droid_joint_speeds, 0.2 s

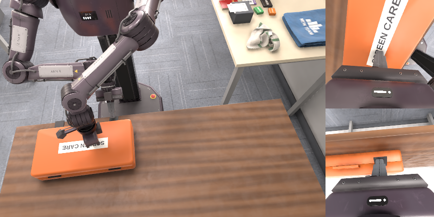R joints 47 25 -89 114 -63 -88 -29, 401 -11 65, 71 0 -70, -1 100 0, 0. L joints 96 -9 -121 60 -59 21 -91, 534 -79 99, 2 -8 -100, -97 -26 0, 0. Torso joints 764. Base. Camera 906 173 939, -50 4 -86, 12 99 -2

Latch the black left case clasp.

[0.13, -0.03, -0.18, -0.05, 0.05, 0.06, 0.12, 0.96, 0.00, 0.00, 0.00, 0.00, 0.00, 0.00, 0.00, 1.00, 0.000, 0.000, 0.000, 0.00]
